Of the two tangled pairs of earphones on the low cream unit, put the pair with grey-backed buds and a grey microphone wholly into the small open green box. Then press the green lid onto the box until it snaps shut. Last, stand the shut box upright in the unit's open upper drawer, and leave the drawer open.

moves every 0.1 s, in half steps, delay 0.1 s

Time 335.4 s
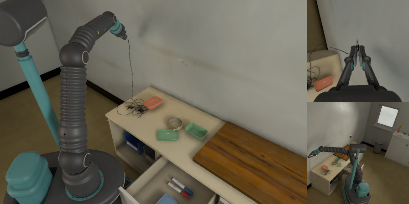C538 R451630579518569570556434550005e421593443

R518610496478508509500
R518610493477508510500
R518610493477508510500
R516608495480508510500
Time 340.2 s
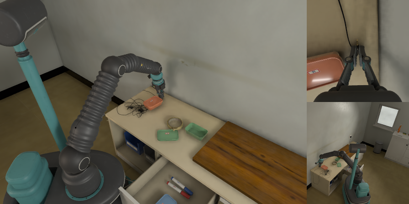C538 R505718545514598515578480560005e453618462

hold
hold
hold
R496490502
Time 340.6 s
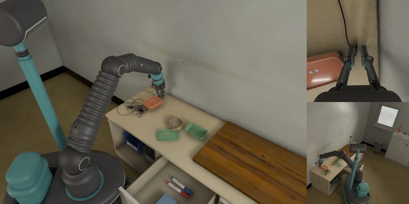C538 R505717545514598515578480560014e453617462

R490470507500498500500
R481442505500492497516
R474420498497486498500
R464426488494478501500
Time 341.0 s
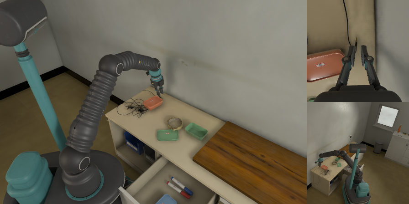C538 R502709546514598515575479563014e451615461

R455454476491470505500
R447480467487468507500
R445490463485466509500
R442492461485466509500
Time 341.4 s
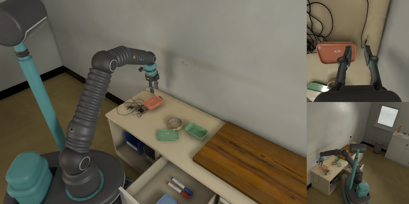C538 R492701541508599510561487578030e445608456

R442492461485468509500
R439492458487460507500
R438496450489446504500
R435498443493434502500
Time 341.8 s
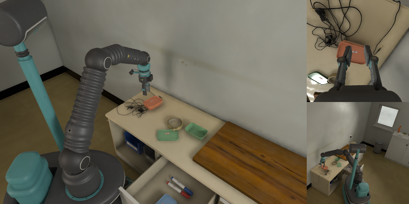C538 R480699532501600502537498593030e441603452

R438504442496430502500
R443512443499426502500
R441522442499420502500
R444530442500418500500
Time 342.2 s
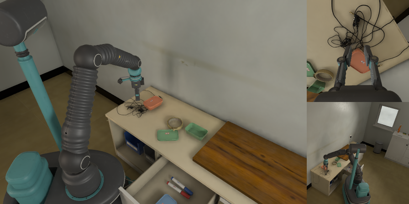C538 R467701520500600500485500599030e434596444

R449536445500422500500
R457538454499432502500
R466538462499440502500
R478528473500458500500
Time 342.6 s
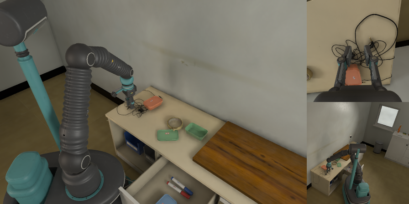C538 R457709509500600500436500577030e429592438

R488514486500480500500
hold
hold
hold
R498502499500510500480
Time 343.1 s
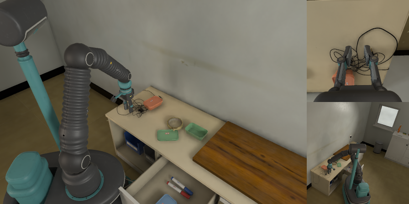C538 R455712506500600500426500567030e428591437

R497508498500518500500
R495512496500526500500
R496514495500530500500
R496510495500526500500
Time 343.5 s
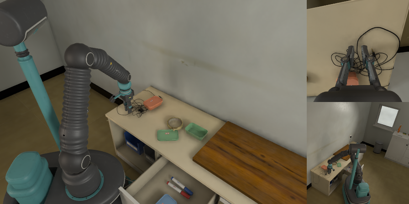C538 R454713506500600500437500577010e428592438

R498508496500518500500
R498504499500510500500
hold
hold
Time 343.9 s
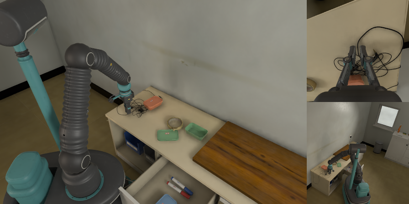C538 R453715505500600500446500584010e428592438

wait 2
R500500500
R500506500
R500514500
R500520500
R500518500
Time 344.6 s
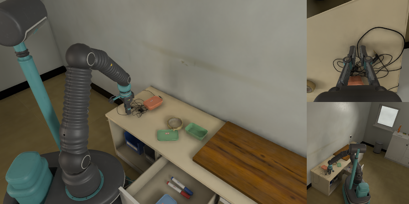C538 R453717505500600500446500584010e429593439

hold
R498504499
hold
R501500498500500500495
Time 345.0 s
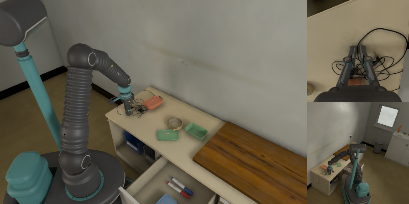C538 R453719505500600500446500584010e429593441

R501500498500500500490
hold
hold
hold
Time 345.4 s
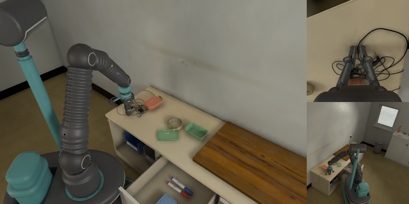C538 R453719505500600500446500584006e429593440

hold
hold
hold
hold
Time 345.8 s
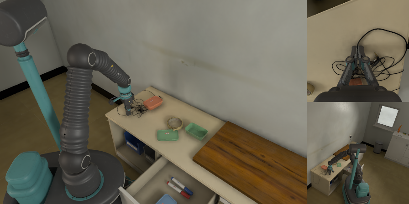C538 R453719505500600500446500584001e429593440

hold
R500480507500508500500
R499460514500518500500
R499454524500524500500
R500464530500528500500
